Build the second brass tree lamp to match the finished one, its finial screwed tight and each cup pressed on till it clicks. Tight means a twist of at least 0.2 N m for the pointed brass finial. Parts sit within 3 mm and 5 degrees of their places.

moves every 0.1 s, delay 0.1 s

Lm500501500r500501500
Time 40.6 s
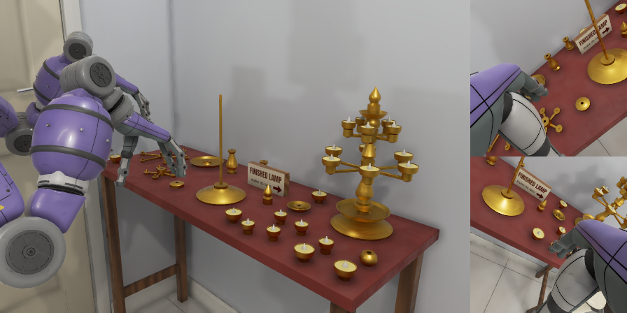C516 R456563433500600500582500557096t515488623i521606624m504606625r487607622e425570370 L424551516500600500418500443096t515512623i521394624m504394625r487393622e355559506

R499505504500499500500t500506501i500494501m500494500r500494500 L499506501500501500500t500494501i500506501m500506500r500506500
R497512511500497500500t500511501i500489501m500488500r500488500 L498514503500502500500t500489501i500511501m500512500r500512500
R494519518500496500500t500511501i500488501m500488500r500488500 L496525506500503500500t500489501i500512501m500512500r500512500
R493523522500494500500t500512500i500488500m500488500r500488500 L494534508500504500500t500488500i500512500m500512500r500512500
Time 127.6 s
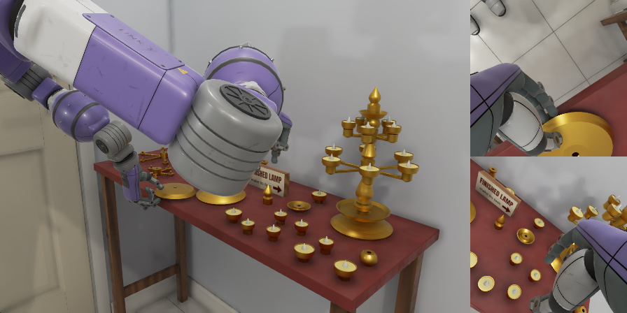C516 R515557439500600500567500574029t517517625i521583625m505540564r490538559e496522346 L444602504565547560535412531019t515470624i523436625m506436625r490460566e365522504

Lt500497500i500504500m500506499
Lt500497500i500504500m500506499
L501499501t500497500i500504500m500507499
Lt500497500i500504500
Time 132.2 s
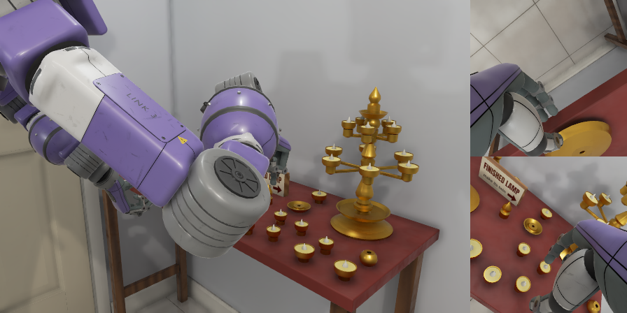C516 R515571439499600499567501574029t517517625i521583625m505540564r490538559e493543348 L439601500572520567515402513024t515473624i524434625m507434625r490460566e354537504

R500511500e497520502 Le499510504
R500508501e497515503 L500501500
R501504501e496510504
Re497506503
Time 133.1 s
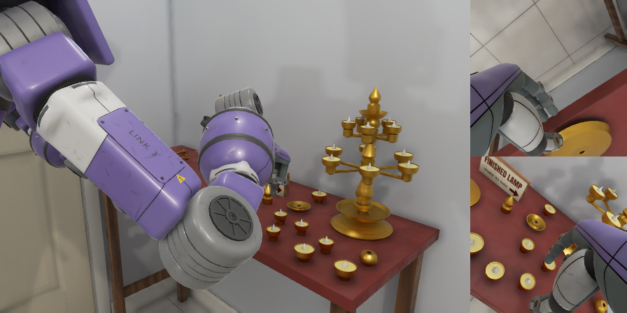C516 R515576439500600500567500574029t517517625i521583625m505540564r490538559e491553350 L439601500572519567515402513024t515473624i524434625m507434625r490460566e354542505

Rt547536487i503540489m500517548r500502533
Rt549556470i505550478m499570560r496542561
Rt524566456i504539479m499609529r493599540
Rt492556459i502520485m499593495r493604505
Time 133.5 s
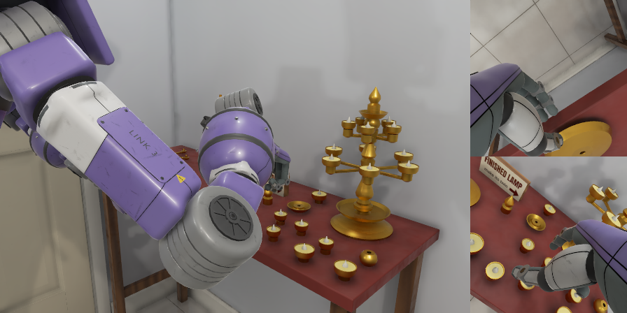C516 R515576439500600500567500574028t570559607i525627612m505576625r488553610e491553350 L439602500572519567515402513024t515473624i524434625m507434625r490460566e354542505

Rt485532476i501509492m500547480
Rt490513490i500503498r500514491
Rt497498503i494483514m500488508r500493505
Rt496482511i491449527m499437515r502454520
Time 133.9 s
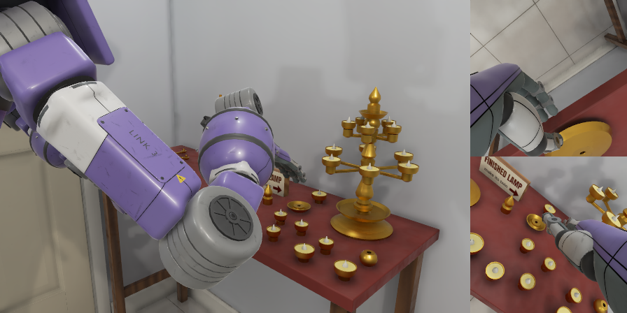C516 R515576439500600500567500574027t559602575i526640601m504647609r483641601e491553350 L439602500572520567515402513024t515473624i524434625m507434625r490460566e354542505

Rt486466512i491421523m501404487r505415498
Rt474456503i497430510m502417459r507413462
Rt472460494i500457499m504459456r505447446
Rt479473495i501485497
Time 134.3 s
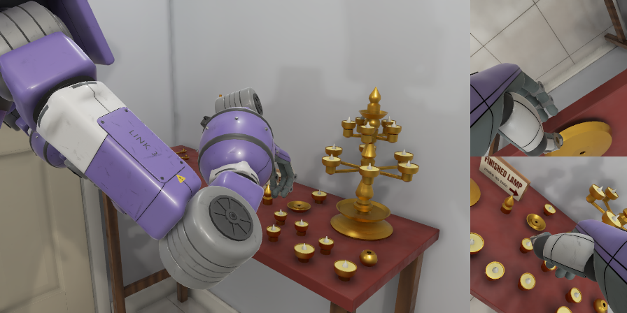C516 R515576439500600500567500574000t543573588i516568629m504553602r488555605e491553350 L439602500572520567515402513024t515473624i524434625m507434625r490460566e354542505

Rt489486498i500496499m500498493
Rt495497498i500496499m500499494
R496500504t497498499i500496499m500500495
R489501512501499501500
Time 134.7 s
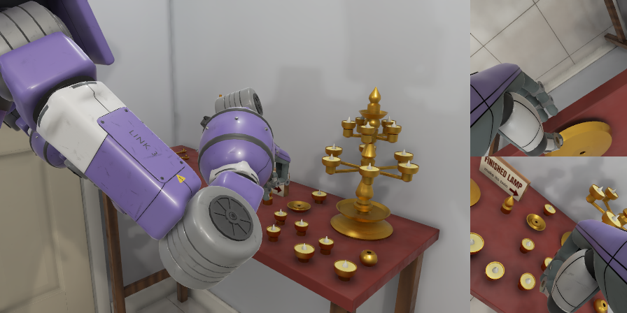C516 R515576439500600500567500574000t523546582i517551625m506543576r490540566e491553351 L439602500572520567515402513024t515473624i524434625m507434625r490460566e354542505

R481502521501498501500t499499499
R473503530501498502500
R468503536502497502500t500500499
R466504539502497502500
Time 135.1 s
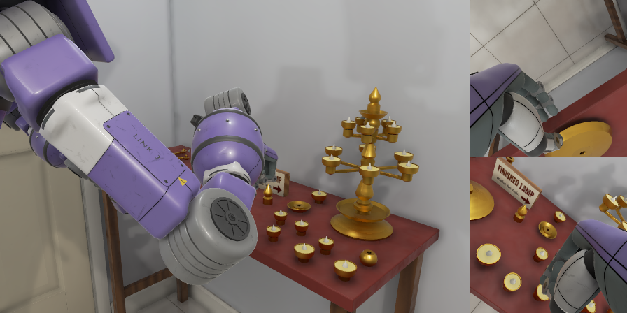C516 R507577447498600501566500576000t521544581i517548625m506544574r490540566e490557358 L439602500572520567515402513024t515473624i524434625m507434625r490460566e354542505

R465504540502497502500
R466505540502497502500
R467505541502497502500
R468505542503497503500
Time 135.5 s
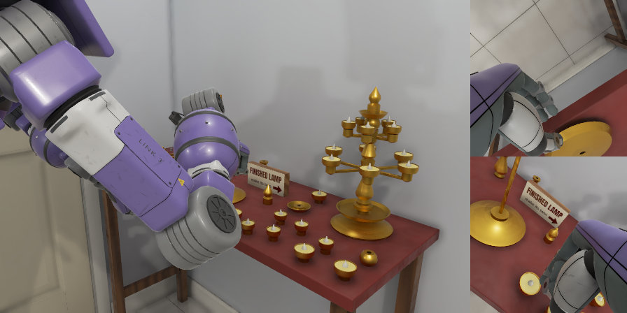C516 R493579464495600504562500578000t521544580i517548625m506544574r490540566e485562375 L439602500572520567515402513024t515473624i524434625m507434625r490460566e354542505

R469505543503497503500
R471506543502497502500e486499535
R472507544502497502500e486497535
R474507545503497503500
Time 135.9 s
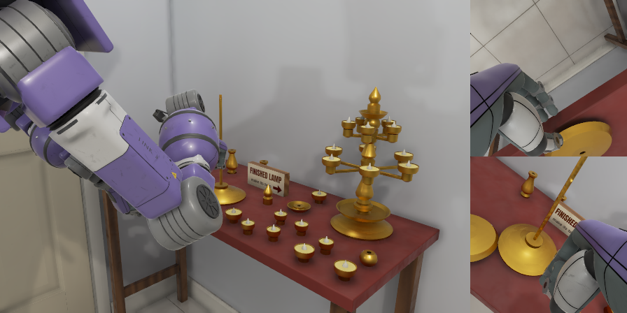C516 R479581483491599506559500581000t521544580i517548625m506544574r490540566e478563391 L439602500572520567515402513024t515473624i524434625m507434625r490460566e354542505

R477509547503497503500
R482510548502497502500
R487512549502497502500e490483535
R494513549503497503500e501474534
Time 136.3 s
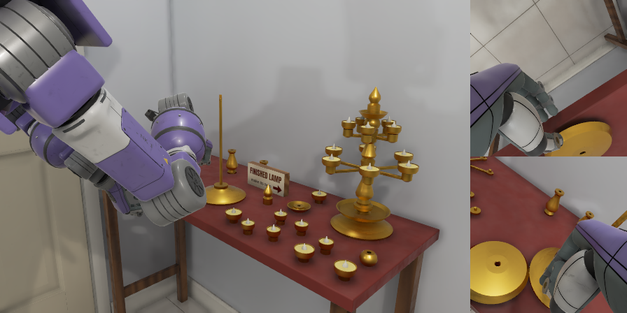C516 R469585503487599508555501584000t521544580i517548625m506544574r490540566e471560407 L439602500572520567515402513024t515473624i524434625m507434625r490460566e354542505

R502513545503498503500e506468532
R509513540502498502500e504467530
R512513531502498502500e500472524
R509515518e499483514
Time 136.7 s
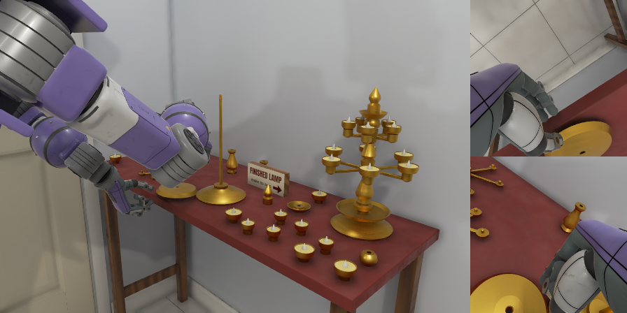C516 R468590523483598509551501586000t521544580i517548625m506544574r490540566e471547422 L439602500572520567515402513024t515473624i524434625m507434625r490460566e354542505

R506516509e499490508
R504517503e500495503
R502512500e501497501
hold
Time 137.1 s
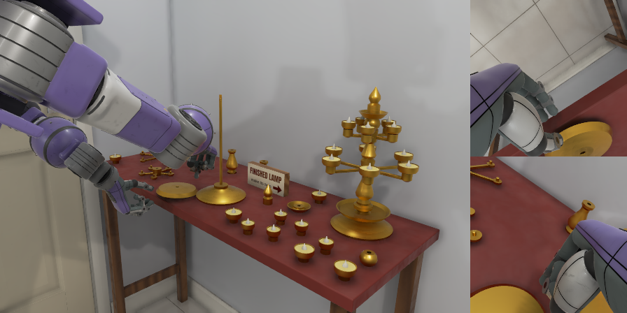C516 R471597528482598510550500586000t521544580i517548625m506544574r490540566e470541427 L439602500572520567515402513024t515473624i524434625m507434625r490460566e354542505

R500501500 L500500500
hold
hold
R500506499
R499510499e499501500
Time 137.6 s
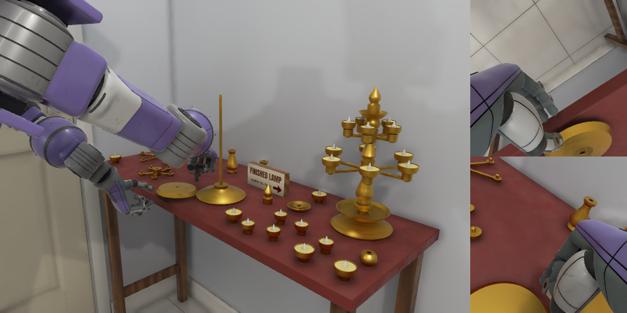C516 R471599528482598511550500586000t521544580i517548625m506544574r490540566e471541427 L439602500572520567515402513024t515473624i524434625m507434625r490460566e354542505

R497510498e501500499
R496506497e503500498
R496503496e504501496
R495501495e506501495
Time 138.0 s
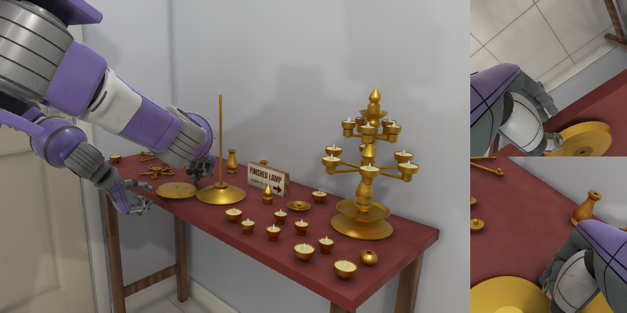C516 R470602527482598511550500586000t521544580i517548625m506544574r490540566e471542426 L439602500572520567515402513024t515473624i524434625m507434625r490460566e354542506

R495500495e507500495
R494500495e506499496
R496501496i501497499e504500497
Re501500499
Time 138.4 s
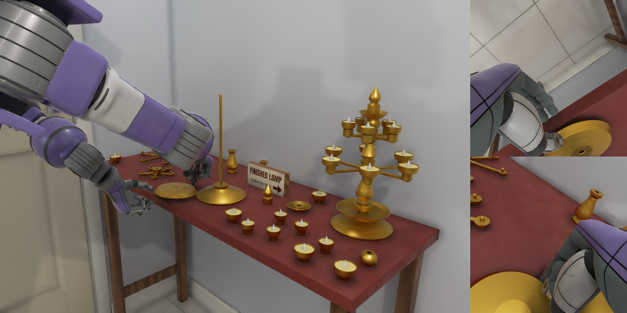C516 R468602525482598511551500586000t521544580i517550625m506544574r490540566e473542425 L439602500572520567515402513024t515473624i524434625m507434625r490460566e354542506

Ri501496499
hold
Ri500496499
R498500499i500496499
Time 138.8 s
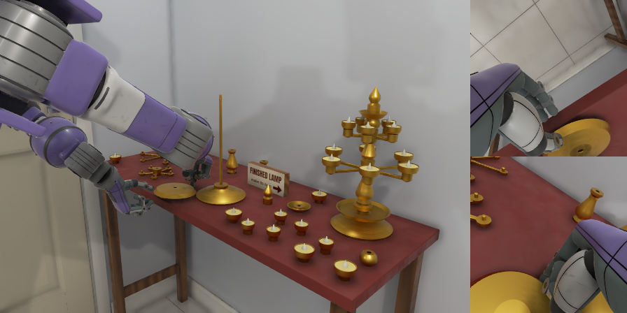C516 R468602525482598511550500586000t521544580i517549625m506544574r490540566e474542424 L439602500572520567515402513024t515473624i524434625m507434625r490460566e354542505

R498500499i500497499e503497499
R498500498e505496500
R498500498e504496499
Re502498500
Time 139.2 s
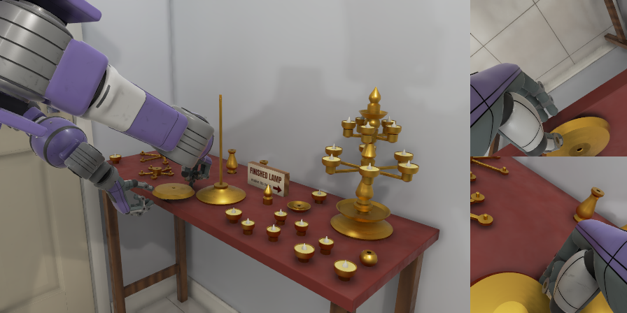C516 R467602524482598511550500586000t521544580i517547624m506544574r490540566e475541424 L439602500572520567515402513024t515473624i524434625m507434625r490460566e354542505

hold
hold
hold
L503500503
L506500506
